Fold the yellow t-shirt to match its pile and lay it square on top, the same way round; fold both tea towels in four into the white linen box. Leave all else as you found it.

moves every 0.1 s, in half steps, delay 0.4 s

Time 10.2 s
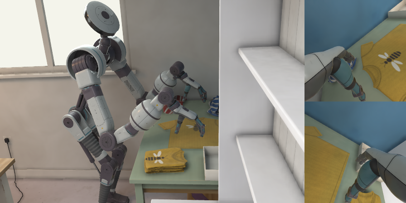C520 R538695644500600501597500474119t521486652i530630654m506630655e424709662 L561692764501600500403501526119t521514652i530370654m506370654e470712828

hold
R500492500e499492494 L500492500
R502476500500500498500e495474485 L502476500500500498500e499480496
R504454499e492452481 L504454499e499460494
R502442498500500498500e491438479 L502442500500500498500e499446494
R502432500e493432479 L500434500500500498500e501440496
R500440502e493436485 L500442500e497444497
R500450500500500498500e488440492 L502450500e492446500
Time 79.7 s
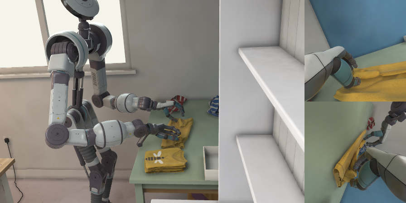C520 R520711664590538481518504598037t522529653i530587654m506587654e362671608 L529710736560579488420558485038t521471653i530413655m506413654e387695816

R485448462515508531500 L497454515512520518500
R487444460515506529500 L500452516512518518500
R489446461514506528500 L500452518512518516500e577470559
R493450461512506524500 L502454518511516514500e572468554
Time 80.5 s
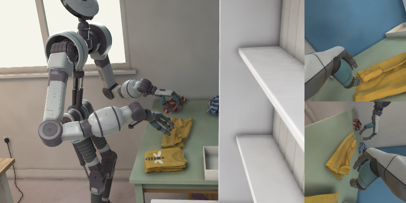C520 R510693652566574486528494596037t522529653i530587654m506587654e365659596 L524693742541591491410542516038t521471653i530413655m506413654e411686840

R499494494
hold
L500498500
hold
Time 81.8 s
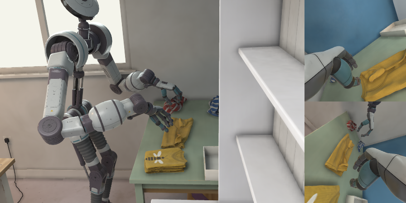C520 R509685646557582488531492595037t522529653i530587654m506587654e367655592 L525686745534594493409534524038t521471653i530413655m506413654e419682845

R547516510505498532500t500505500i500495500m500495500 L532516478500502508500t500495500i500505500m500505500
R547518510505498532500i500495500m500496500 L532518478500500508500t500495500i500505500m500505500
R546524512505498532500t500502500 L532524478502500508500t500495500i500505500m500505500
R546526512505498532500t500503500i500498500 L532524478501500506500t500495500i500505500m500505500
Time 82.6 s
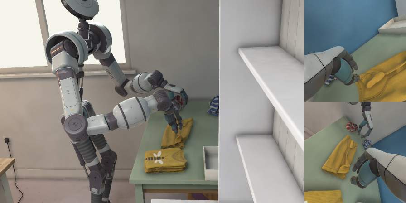C520 R524692650521598496530497595017t522539653i530576655m506576654e402657599 L537692738525597495406525525014t522458654i530424655m506423654e432684834

R546546520501496512500t500499500i499500500m499500500 L534548470502496508500t500495500i500506500m500505500
R541552519t500498501i500502501 L532554468501496506500t500496500i500505500m500505500
R532552515500496498500m500501501 L523554474499496506500t500496499i500503499m500502500
R519548510 L513550483501494506500t501488496i500509497m500504498
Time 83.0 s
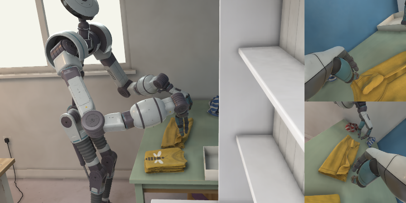C520 R533700654501600500528500596012t522542652i530573654m506575654e420656608 L543700732519598496405519524002t522452654i530431655m506430655e438684827

R506540507 L504542489t501487495
R497532505 L499532494t501492497i500507498m500502499
R496518501 L495520497t500497500i500504499m500499501
Lt501493498i499507497m500501500
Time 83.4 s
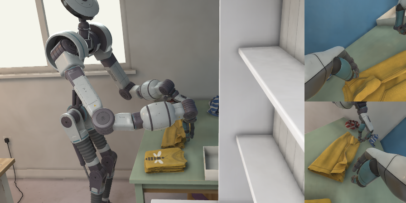C520 R540711657499600500526500597015t522540653i530575655m506575655e428658615 L548711727513599497403513521000t522448653i530434655m506434654e440686819

Lt502481493i499514494m500504498
Lt504470487i498521491m501508496
Lt504470486m501508496
Lt504472487
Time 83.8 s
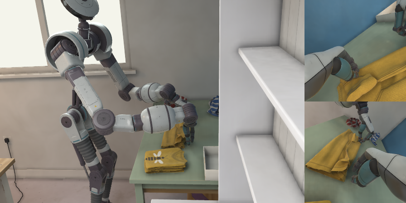C520 R540715657500600500526500597015t522540653i530575655m506575655e427659616 L548716726513599498403514520000t521448653i530435655m506435654e439687818

R496500501 L498500502i493512493
R488500503 L489500505t504477489i493510495
R480502502 L479500507i494511494
R472500504 L471500509i496514493
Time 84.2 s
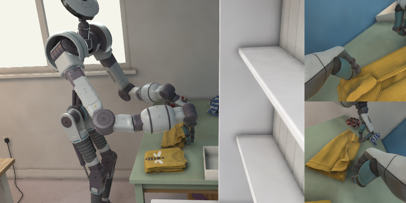C520 R540715657500600500526500597015t522540653i530575655m506575655e427659616 L548716726513599498403514520000t521441651i536443652m506436653e438687818

R466500506 L469500509
R466502504 L467500509e478500521
R466502502 L465502510e479500523
R466502504 L465500510498500500500i494512494
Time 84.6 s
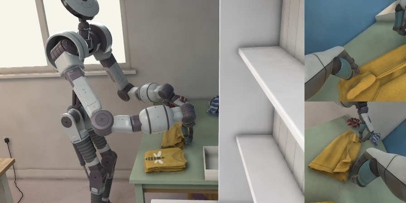C520 R536715658500600500526500597015t522540653i530575655m506575655e424660615 L544716727514599498403514520000t519440650i533441653m506435654e435688820

R466500504 L463504508
R466498504500498500500 L465500508i496514493
R466500504 L465500508502500498500
R466502504 L465500510
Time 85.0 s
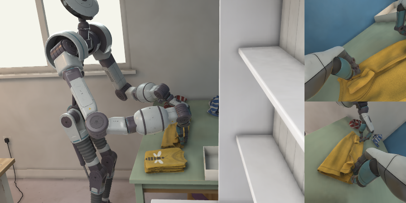C520 R529715659500600500526500597015t522540653i530575655m506575655e417662612 L537716729514599497403514520000t519439650i532441653m506434654e430688824

R466500504 L465500508500500498500i495512494
R466498504 L465500508t505481490i494510495
R467498501 L465498508499500496500
R471492498 L469492507
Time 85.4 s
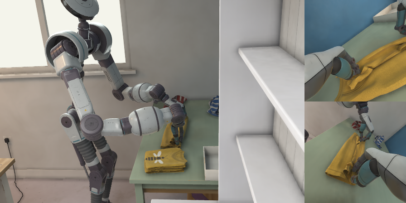C520 R521715659500600499525500597015t522540653i530575655m506575655e410663609 L529716731515599497403515521000t520438650i535444652m506433655e424689827

R477484497 L473486506499500496500i496513494
R483480496 L482480504499500496500t506481491e489496513
R489478496 L488478503499500496500i496513493e496496511
R495478497 L494480501
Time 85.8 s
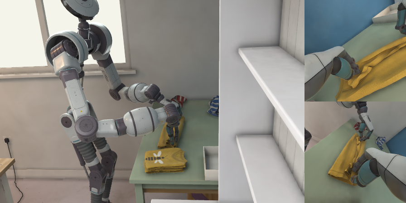C520 R515714660500600499525500597015t522540653i530575655m506575655e405663606 L522715733517598496404518520000t519437649i532442653m506433655e418689831

R498484498 L494486501
Li494508496
hold
Li495510495
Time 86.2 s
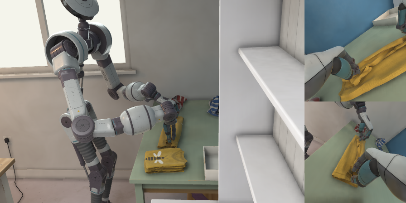C520 R512710659500600499525500597015t522540653i530575655m506575655e402662604 L520711733520598495404520520000t520437649i535445651m506433655e416688833

L502500500500500498500i498514493
hold
Li499514493
hold
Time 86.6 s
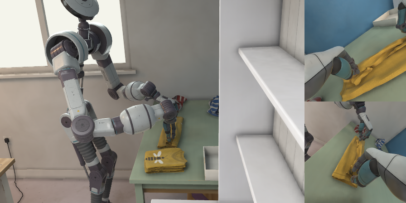C520 R512709659500600500525500597015t522540653i530575655m506575655e402661604 L519710733520598495404520520000t518436649i530442653m506432655e416688833

Lt509482491
hold
hold
hold
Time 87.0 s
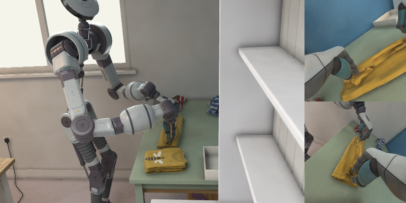C520 R512709659500600500525500597015t522540653i530575655m506575655e402661604 L519710733521598495404521520000t517436649i530443652m505432655e416688833

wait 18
Le486510483
Le465520463
R500500500 L498500500e454524451
Le453522445
Le452522443
Le454520443
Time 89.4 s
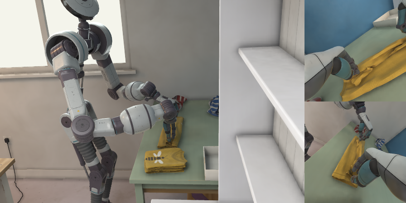C520 R512709659500600500525500597015t522540653i530575655m506575655e402662604 L519710733520598495404521520000t517436649i530443652m505432655e412690829

Le468512458
hold
hold
hold
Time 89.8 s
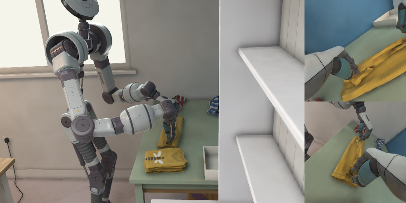C520 R512709659500600500525500597015t522540653i530575655m506575655e403662604 L519710733520598495404521520000t517436649i530443652m505432655e403695818

hold
R500498500500502500500t500501500 L500500502
R496496499500510500500t500497500i500504500m500504500 L497496507500500502500t506488494i499508495m501509495
R492492500500520500500t500494500i500507500m500507500 L494494512501498504500t505510501i500490501m500494499
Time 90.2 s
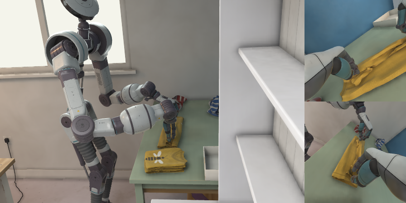C520 R512709659500600500525500597015t522540653i530575655m506575655e402661604 L519710733520598495404521520000t517436649i530443652m505432655e401695816

R488490501502528500500t500490500i500510500m500510500 L494490518501498504500t504527504i501473503m500479502
R484488502502532500500t500489500i500511500m500511500 L494490520501500506500t503535505i501468504m500483501
R484490502500536500500 L495490522503500505500t503533506i500473504m501485499
R484492504500538500500t500495500 L495490522503498505500t502518502i498488500
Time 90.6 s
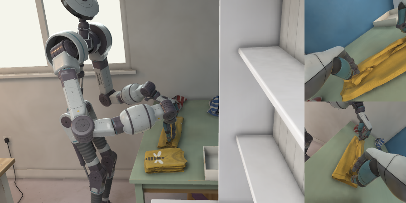C520 R512708659500600500530500596018t522539653i530577655m506577655e400662603 L519710734520598495404520520000t518436649i531443652m505432655e401695817

R484494502500536498500 L492494520501498506500
R484494502500536498500 L494494520501500506500i499498500m500499500
R484494504500536500500 L495496522501500506500
R486496503502536500500 L495496522501498506500
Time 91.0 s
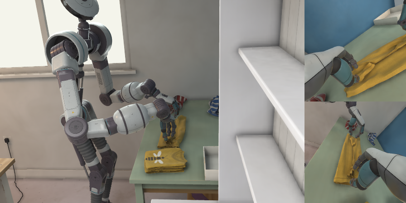C520 R509706659499600500552500585041t521527653i530589655m506589655e391663602 L518708739516599497403517520036t520469653i531413655m506412655e401695819

R486498503500536498500 L494498520501498506500
R486500501500538498500 L494498518502500508500
R486500503500538500500 L494500520501500506500
R485502505500536500500 L496500519503500505500
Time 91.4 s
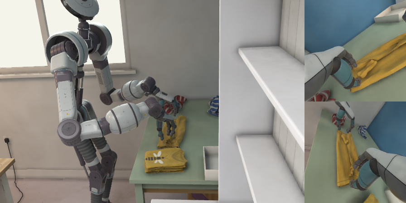C520 R505705660499600500573500569043t521526653i530590655m506590655e383665602 L516707743512599498403513519044t522474653i530410655m506410654e402694822

R487502505500536500500 L494504520
R486506503498536500500 L496504519501500504500
R486508503498536500500 L494508520501500506500
R487510505498536498500 L496508517501502506500
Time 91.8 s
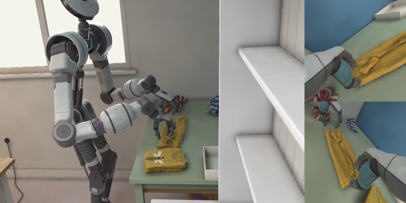C520 R502705660500600501589500546043t521526653i530590655m506590655e376669605 L515706747508600499402508518044t522474653i530410655m506410654e402693824

R487514505498538498500 L496510517501502506500
R487514505498536500500 L496512517
R489514505498534500500 L496512517501500504500
R491514504498530500500 L495512515501500504500
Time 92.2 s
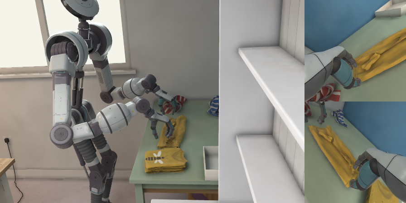C520 R499706661499600501598500521043t521526653i530590655m506590655e370675613 L514707751505600500402505519044t522474653i530410655m506410654e402692827

R491514506498524500500 L498508511501500504500
R495510503498518500500 L498508509
hold
hold
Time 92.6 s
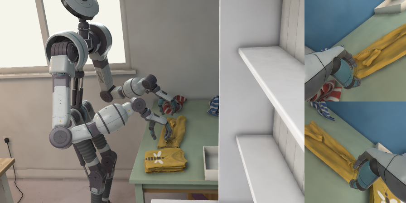C520 R497709662500600501600500495043t521526653i530590655m506590655e366682623 L513710755501600500402501520044t522474653i530410655m506410654e401691830

R500500500500500500500
hold
R500502500 L500502500
R500510500 L499508496
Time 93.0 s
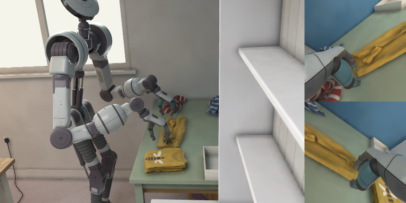C520 R496711662500600500599500485043t521526653i530590655m506590655e365684627 L512711757500600500402500520044t522474653i530410655m506410654e400691831

R498518502498502500500 L499516494
R497522503 L498520492500502500500
R498520502500502498500 L498520492498502500500
R498518502 L498518492
R498516502500502500500 L496516493
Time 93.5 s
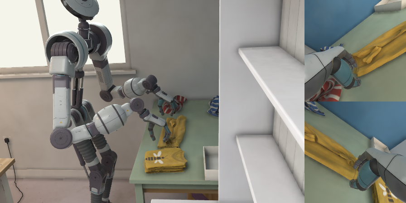C520 R496712662499600501599501485043t521526653i530590655m506590655e364684627 L512712756500600501402500520044t522474653i530410655m506410654e400691830

R498510500
hold
hold
hold
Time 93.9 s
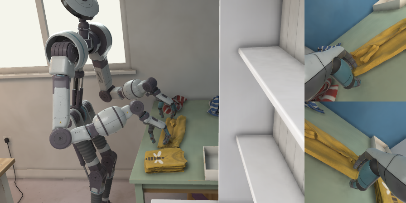C520 R495716663500600500599500483043t521526653i530590655m506590655e363685629 L512716754500600500402500521044t522474653i530410655m506410654e398691829

hold
R500502500 L500502500
R500504500 L500506500
R500506500 L500508500
R500506500 L500506500
R500506500 L500506500
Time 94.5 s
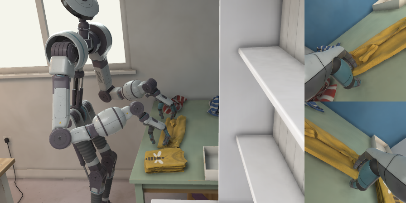C520 R495717663500600500598500483043t521526653i530590655m506590655e363685629 L511717754500600500402500521044t522474653i530410655m506410654e398691829

R500506500 L500506500
R500506500 L500506500
R500506500 L500506500
L500506500
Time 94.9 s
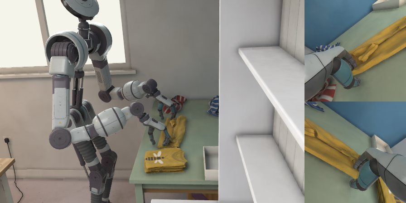C520 R495718663500600500598500483043t521526653i530590655m506590655e362685630 L512718754500600500402500521044t522474653i530410655m506410654e398691829

Ri500501500
hold
Rm500501500
Li501499500
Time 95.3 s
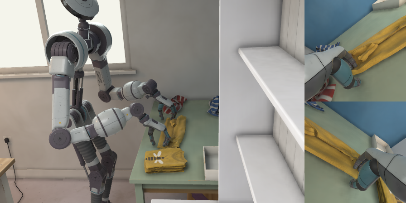C520 R495719663500600500598500483043t521526653i530589655m506590654e362685630 L511719754500600500402500521043t522474653i530410654m506410654e397691829

hold
Rt500501500 Lt500498500i501500500
Rt500505500i500496500m500496500 Lt500494500i500504500m500504500
Rt500506500i500495500 Lm500505500
Rt500505500m500496500 Lt500495500m500505500
R500504500t500504500i500495500m500496500 Lt500495500i500504500m500505500
Rt500504500i500495500m500496500 Li500504500m500505500
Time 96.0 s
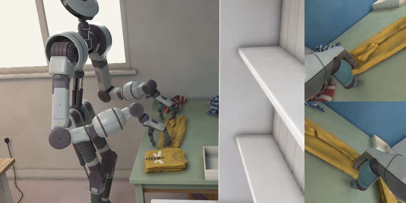C520 R495719663500600500598500483043t521526653i530590655m506590654e362685630 L511719754501600500402501520043t522473653i530410654m506410654e397691829

Rt500504500i500495500m500496500 Lt500496500i500504500m500505500
Rt500504500i500494500m500496501 Lt499496500i500504500m500505500
Rt500504500i500494500m500496501 Lt499496500i500504500m500505500
Rt500504500i500494500m500495500 Lt500495500i500504500m500505500
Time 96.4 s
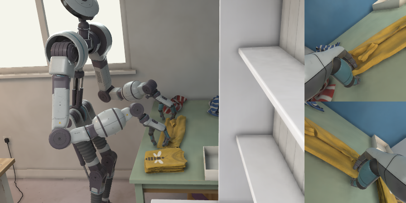C520 R495719663501600500598499483032t522533653i530585655m506585654e362685630 L512719754501600499402501521031t522466653i530414654m506416654e397691829

R500506500t500504500i500494500m500494500 L500506500t500495500i500504500m500505500
Rt499504500i500493500m500495500 Lt500495500i500504500m500505500
Rt499505500i500493500m500495500 Lt500495500i500504501m500506500
Rt500505500i500493499m500495500 Lt500495500i500504501m500506500
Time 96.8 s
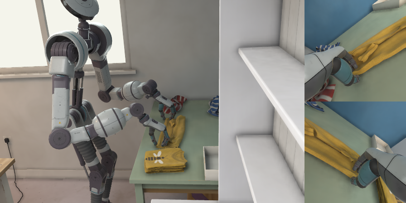C520 R495719663501600500598499483021t522538653i530579655m506580655e362685630 L512719754500600499402501521021t521461653i530418654m506422655e397691829

Rt500505500i500492499m500495500 Lt500495500i500505500m500506500
R498504500t500505500i500493499m500495500 Lt500495499i500508499m500506499
Rt500506500i500495500m500495500 L500506500t500494499i500503499m500506499
R500506500t500506500i500500499m500495500 Lt500495500m500506500
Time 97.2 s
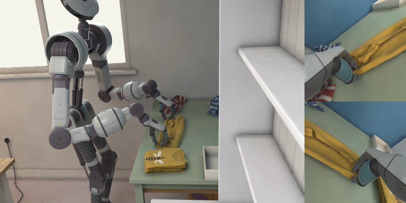C520 R495719663501600500598499483010t521543654i530573655m506573655e362685630 L512719754501600499402501521010t522456654i530422655m506428655e397691829

Rt500507499m500494500 Lm500505500
Rt500503498m500494499 Lt500494499m500505499
Rt501511496i500493498m500497498 Lt500490497i500505499m500504498
Rt502522492i499486495m501495496 Lt502479492i500513496m501508495
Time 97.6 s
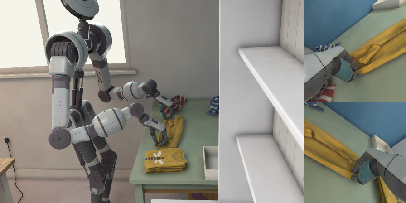C520 R495719663500600500598500483001t521546654i530568656m506567655e362685630 L512719754500600499402501521000t522451653i530426655m506435655e397691829

R500504500t503533487i499480492m501492495 Lt503469486i499519493m501511493
Rt504534486i499479491 Lt503469486i499519493m501511494
R500506500 L498506500
hold
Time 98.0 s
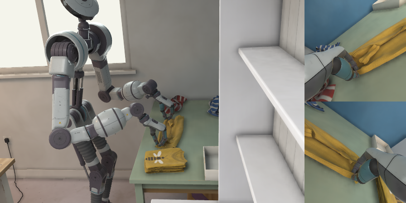C520 R495719663500600500598500483000t521548654i530568655m506564654e362685630 L512719754500600500402500521000t522449654i530427654m506436656e397691829

Li499519492
Rt503531486
hold
L500508502
